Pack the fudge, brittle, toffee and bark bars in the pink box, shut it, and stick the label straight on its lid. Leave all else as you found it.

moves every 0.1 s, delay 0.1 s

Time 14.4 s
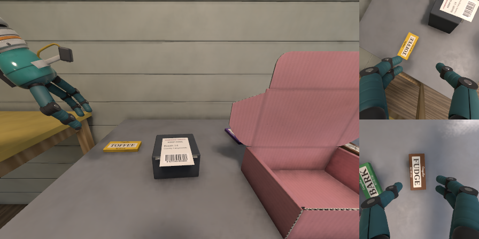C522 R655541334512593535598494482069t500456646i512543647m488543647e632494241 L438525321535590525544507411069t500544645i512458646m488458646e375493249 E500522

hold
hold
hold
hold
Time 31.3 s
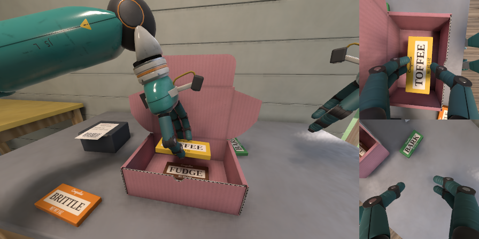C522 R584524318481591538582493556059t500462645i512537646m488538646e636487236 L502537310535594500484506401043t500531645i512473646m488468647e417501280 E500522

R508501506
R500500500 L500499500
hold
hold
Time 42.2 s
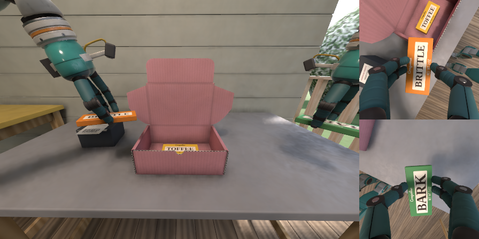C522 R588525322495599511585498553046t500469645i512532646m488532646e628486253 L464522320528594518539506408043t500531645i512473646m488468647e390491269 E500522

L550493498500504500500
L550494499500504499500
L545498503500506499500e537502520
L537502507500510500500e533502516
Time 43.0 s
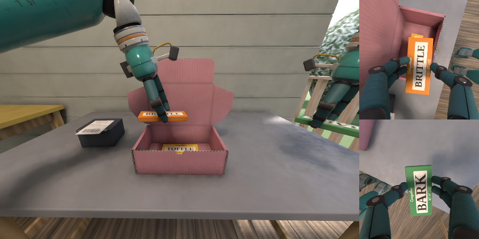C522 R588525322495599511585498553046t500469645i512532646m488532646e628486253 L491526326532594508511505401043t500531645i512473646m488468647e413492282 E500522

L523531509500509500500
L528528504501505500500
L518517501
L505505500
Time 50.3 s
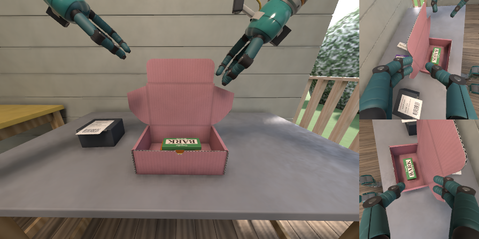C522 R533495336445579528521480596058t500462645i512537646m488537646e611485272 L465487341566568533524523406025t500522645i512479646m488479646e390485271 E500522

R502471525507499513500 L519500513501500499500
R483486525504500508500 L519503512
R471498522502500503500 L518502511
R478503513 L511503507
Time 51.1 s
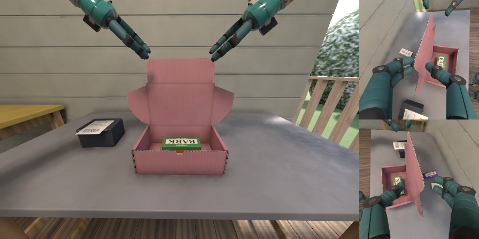C522 R526486349433567533523476594058t500462645i512537646m488537646e604485277 L475487348566567534524524406025t500522645i512479646m488479646e398485276 E500522

hold
hold
R500500501
hold
hold
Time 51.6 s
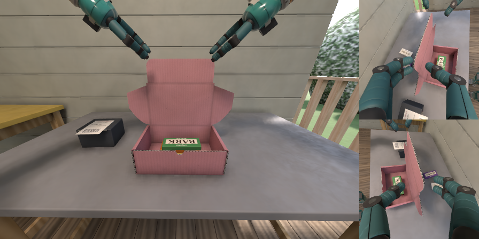C522 R527486349433567534523476594058t500462645i512537646m488537646e604485277 L475487348566567534524524406025t500522645i512479646m488479646e398485276 E500522

hold
R492506505t500508500i500492500m500492500 L508507505t500499500i500501500m500501500
R484512510499500500500t500512500i500488500m500488500 L516514510499500500500t500494498i500505499m500505499
R482516511t500511500i500488500m500488500 L518518511t500498500i500502500m500502500
R484515509t500511500i500488500m500489500 L516515509t500493498i500506498m500505498
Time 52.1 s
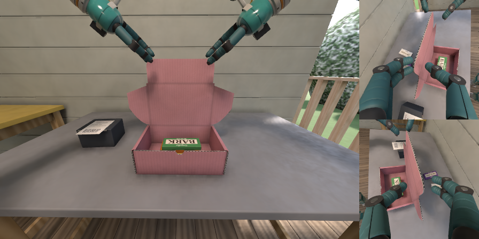C522 R523489351433567533523477594046t500468645i512531647m488531646e601486279 L478490350566567534524523406022t500520645i512480646m488480646e400486278 E500522

R491509505t500503500i500498500m500498500 L510509505t500502501i500499500m500499500
R497503501t500511497i500491498m500492498 Li500499501m500498501
Rt500501500i500499500m500499500
Rt500509497i500492498m500493498 Lm500499501
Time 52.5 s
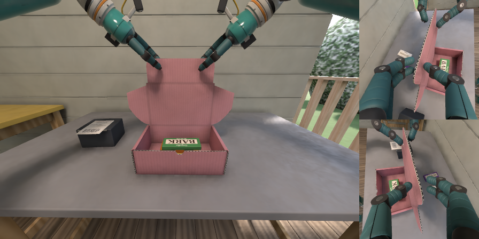C522 R519493353433567533523477594023t500481644i512520646m488521645e598487280 L483494352566567533524523406020t500519645i512482646m488482646e404487279 E500522

Rt500499502i500499501m500499501
Rt500504500i500497500m500497500 Lt500497500i500505500m500504500
Rt500499502i500500501m500500501 Lt500496500m500505500
Rt500503501i500496501m500497501 Lt500496500i500506500m500505500
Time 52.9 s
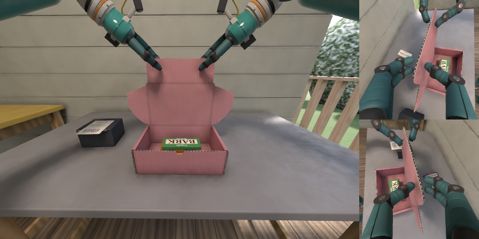C522 R519493353433567533523477594017t500483644i512517646m488518646e598487280 L483494352566567533524523406018t500518645i512483647m488483647e404487279 E500522

Rt500503501 Lt500496501i500506500m500505500
Rt500504500i500495500m500496500 Lt500496501i500506500m500505500
Rt500505500i500494500m500495500 Lt500495500i500506500m500505500
Rt500505500i500494500m500495500 Lt500494500i500506500m500506500
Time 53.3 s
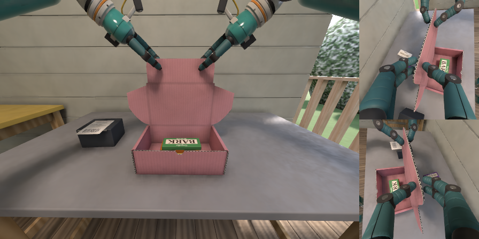C522 R519493353433567533523477594010t500486645i512513647m488515646e598487280 L483494352566567533524523406007t500513646i512490647m488489647e404487279 E500522

Rt500502500i500495500m500496500 Lt500494500i500505500m500506500
Rt500499500i500494500m500495500 Lt500494500i500501499m500505500
Rm500495500 Lt500491495i500510495m500508496
Rm500495500 Lt500482489i500517491m500515492
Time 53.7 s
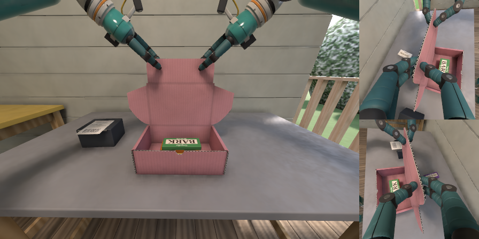C522 R519493353433567533523477594004t500488646i512507647m488509647e598487280 L483494352566567534524523406000t500509647i512492648m488492648e404487279 E500522

Rt500504498i500497498m500498499 Lt500475483i500523488m500521488
Rt500515494i500490495m500492496
Rt500524488i500483491m500485492
Rt500526485i500480489m500482490
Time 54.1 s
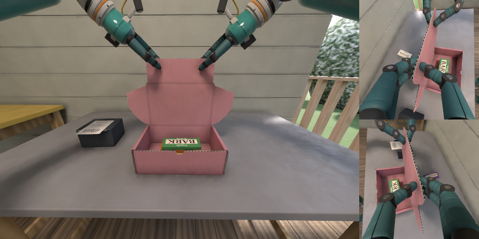C522 R519493353433567533523477594000t500490645i512505647m488506646e598487280 L483494352566567533524523406000t500507644i512494647m488493647e404487279 E500522

Lt500476486
Ri500479489m500482490
Rt500524486
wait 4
R501499500501500500500 L499500499501500500500
R501500497504498500500 L499500497504502500500
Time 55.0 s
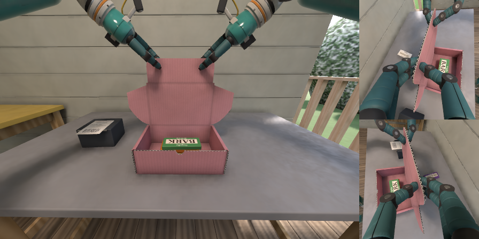C522 R519493353433567533523477594000t500491644i512505646m488506646e598487280 L483494352566567533524523406000t500507645i512494647m488493647e404487279 E500522

R501500494507496500500 L499501494507504500500
R501500493508495499500 L499501493508506501500
R501501493509494499500 L499501493509506501500e495510494
R501501493510493499500 L499502493510506501500
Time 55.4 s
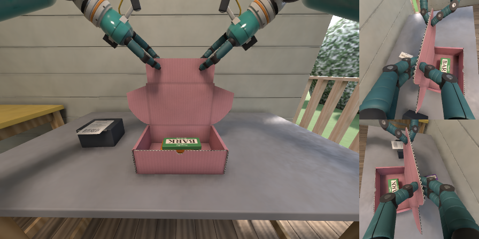C522 R518493351432564535517467593000t500491644i512505647m488505645e601490278 L483494350568564535518533407000t500508645i512493647m488494646e401491277 E500522

R501502493510493498500i500478488 L499503493510506502500
R501503493510494498500 L499503493510506503500
R501504493511494497500 L499504493510507503500
R501505493511494496500 L499506494510507503500i500523487
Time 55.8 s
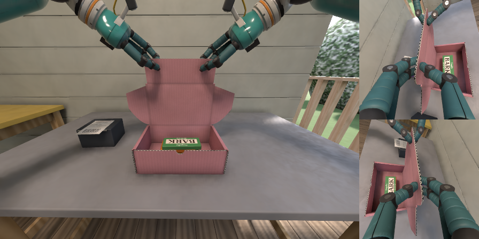C522 R519494348429560538508453588000t500491644i512506647m488504645e604493275 L483495347570560539509547412000t500508645i512493647m488495646e398494274 E500522

R501506493510494496500i500476487m500484492 L499507494511506504500
R501508494510494496500 L499508494511505505500
R501509494510494495500 L500509495510505505500
R501510495510494494500 L499510496510506506500
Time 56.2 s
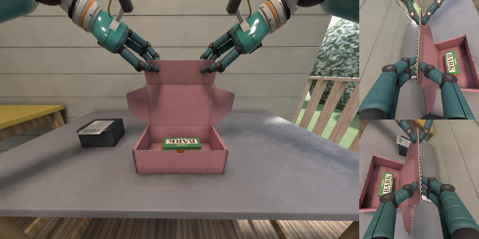C522 R519495345429556542498439579000t500491644i512506647m488504645e607495272 L483496344571557542499561421000t500508645i512492647m488495645e395496271 E500522

R501510495510495494500 L499510497510505506500
R501510495510495494500e504507494 L500510497510504506500
R501510495509495493500 L499510497510504506500t500475485i500522489m500517491
R501511495509496493500 L499510497510504507500
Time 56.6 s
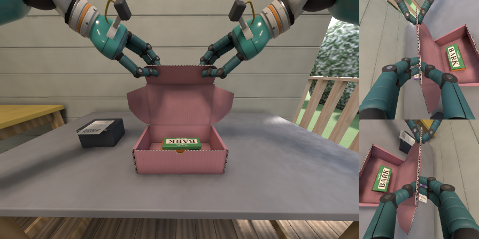C522 R519497343430555545488428568000t500491645i512505646m488504645e609497270 L483499342570555546488572432000t500508645i512494646m488495645e393498268 E500522

R501511496510497493500 L499509498510503507500
R501511496510497493500 L500510498510503507500
R501511496509497493500 L500510499509502507500
R501512497509498492500 L499510499510502508500t500474484i500520491
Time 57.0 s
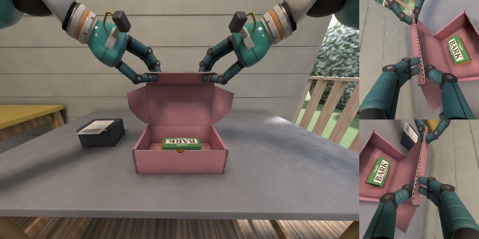C522 R518500341432553551478419555000t500490645i512505646m488504645e611499267 L483502340567554551478580444000t500509646i512494645m488495645e391499266 E500522

R501512497509498492500 L499510499509502507500
Ri500479489m500485493 L499507500505501505500
hold
R501506500499500498500
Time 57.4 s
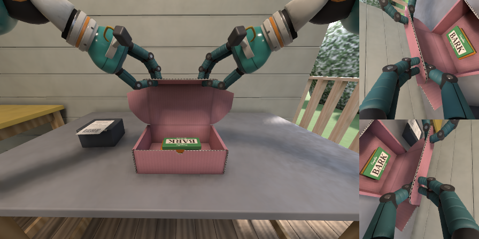C522 R518502341435552555471416545000t500489646i512505646m488504645e612500266 L483504339565552555471584454000t500510646i512494646m488495645e390500265 E500522

hold
hold
R501503501495500501500t500520489i500484492m500489495 L499500503496499499500t500479488i500515494m500512494
R502500502491501503500t500507497i500494498m500496499 L499498504492498497500t500492496i500505498m500504498
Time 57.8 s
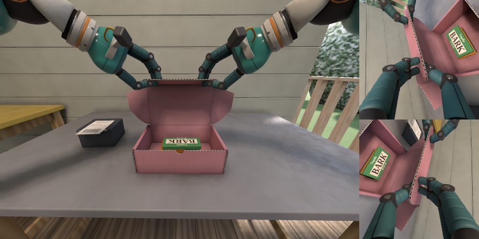C522 R518502341435552555472415545000t500489646i512505646m488504645e612500266 L483504339565552555471584454000t500510646i512494646m488495645e390500265 E500522

R502498503490502503500t500499500i500501500m500501500 L499496504491498496500t500501500i500499500m500499500
R501497503490502504500t500498500i500502500m500502500 L499495504491498496500t500502500i500497500m500498500
R501497503490502505500t500497500i500504500m500503500 L499495504490498495500t500503500i500496500m500497500
R500496503490503505500t500496500i500504500m500503500 L500494504490497495500t500503499i500496500m500496500
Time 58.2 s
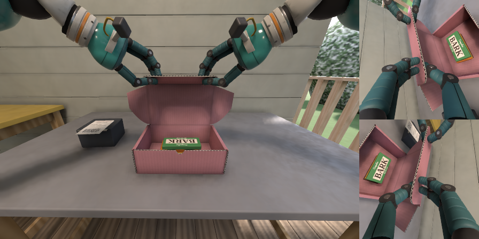C522 R519500341432554550479421557003t500487646i512507646m488506645e611498268 L483502340567555550479579443002t500512646i512493646m488493645e391498266 E500522

R500495504490503505500t500490500i500515500m500514501 L500494505490497495500t500510500i500488501m500486501
R500494504490503505500t500492500i500516500m500514501 L500494504490497494500t500509500i500489501m500488501
R500495504491503505500i500514500m500510501 L500495504491496495500t500506500m500491501
R500495505491504504500t500499499i500504500 L500495504492496496500i500496500e506500505
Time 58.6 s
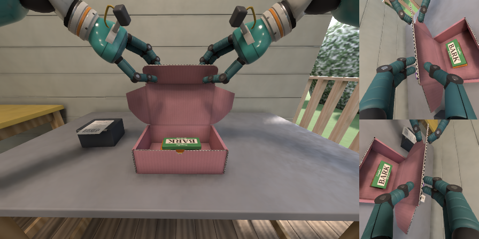C522 R519498343430556545487429569024t500478646i512521646m488519646e609496270 L483499342570556545488571431022t500521646i512482647m488482646e393497269 E500522

R500496505491504504500i500498500 L500496504492496496500
R502495503492503504500 L498495503492497496500m500499500
R513488495 L488487495495498498500
R525482487498501500500 L475482488498499499500
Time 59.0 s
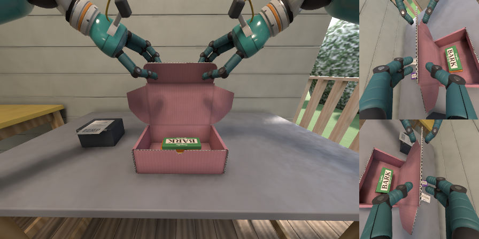C522 R519496344429557542494437577026t500478645i512522646m488520647e608495271 L482497343570557542495564423025t500522646i512480646m488480647e395496270 E500522

R533490489494503500500 L466491489495498500500
R537504496489504500500e514497488 L462504496489496500500
R537516505486505500500 L463517505485495501500
R535523510484506499500 L465524511484494501500
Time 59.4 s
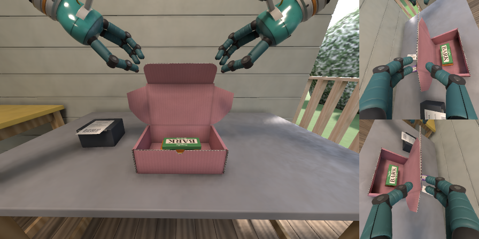C522 R535493341431561538499446584025t500478645i512521646m488520647e616492266 L467495340569562539500554416026t500522646i512479646m488479647e386492264 E500522

R535526512483506499500 L466527512484494501500
R535526511484506499500 L465526511484493501500
R534527511484507499500 L465526511483493501500
R531528512484507499500 L469528512483494500500
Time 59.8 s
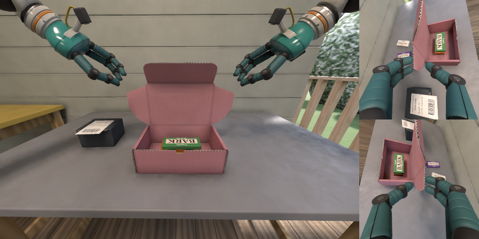C522 R550505345435570528507469595025t500478645i512521646m488520647e616491265 L451506344565571529508531405026t500522646i512479646m488479647e385491264 E500522

R514529516488505499500 L487529516488495500500
R494530518492503499500 L506530518493497501500
R480524515 L520524515497499501500
R473515509 L527515509499499501500
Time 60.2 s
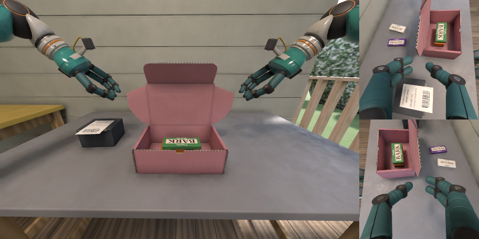C522 R553518352437575520513485598025t500478645i512521646m488520647e609493271 L448519351563575520513516402026t500522646i512479646m488479647e392493270 E500522

R471508503 L530508503
R472506500 L528505500
R483504500 L517504500
hold
